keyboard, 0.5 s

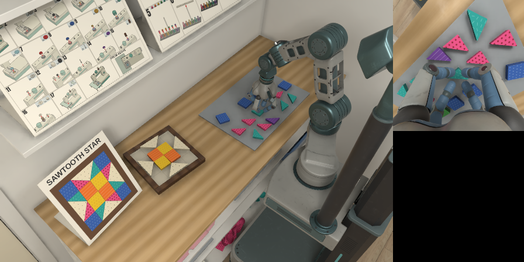R 283 1161 1137, -1 100 0, -80 -1 60, 27, tips 0 -23 156, 22 0 156, 0 23 155, -22 0 156. Base. Camera 1229, 0 76 65, 100 1 0

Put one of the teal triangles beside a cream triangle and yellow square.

> d102 f9 w50 e9 z4 thumb 0 -2 1 index 4 0 2 middle 0 2 2 ring -3 0 2
